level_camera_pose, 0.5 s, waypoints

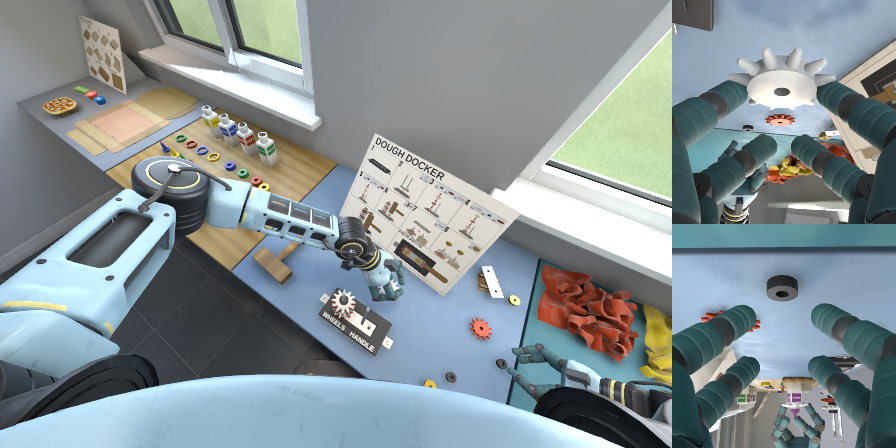R 433 651 36, -55 74 38, -57 0 -82, 31, tips 18 -24 131, 19 24 131, -19 24 131, -19 -24 131. L 148 589 209, 55 82 -16, 29 -1 96, 39, tips 18 26 131, 19 -29 131, -19 -12 127, -19 13 127. Base. Camera 704, 0 83 56, 100 0 0
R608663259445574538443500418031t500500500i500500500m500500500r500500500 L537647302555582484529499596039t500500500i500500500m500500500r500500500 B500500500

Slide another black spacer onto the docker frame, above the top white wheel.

Ri500501500 L513624300554582481534500594024t500484495i500525492m500507497r500493497
